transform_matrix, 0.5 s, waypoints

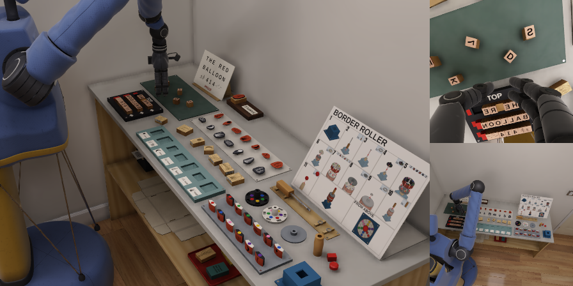R 585 120 65, -2 0 -100, -15 -99 0, 28, tips 0 -26 177, 15 25 178, -15 25 178. Base. Camera 147 -1937 1065, 27 81 -52, 95 -32 0
matrix: 0.989 -0.145 -0.022 0.585 -0.145 -0.989 0.005 0.120 -0.022 -0.002 -1.000 0.065; gripper: 0.028; thumb: 0.000 -0.026 0.177; index: 0.015 0.025 0.178; middle: -0.015 0.025 0.178
base: 0.000 0.000 0.000

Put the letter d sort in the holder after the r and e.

matrix: 0.923 0.386 0.001 0.636 0.386 -0.923 0.002 0.092 0.002 -0.001 -1.000 0.051; index: 0.015 0.024 0.178
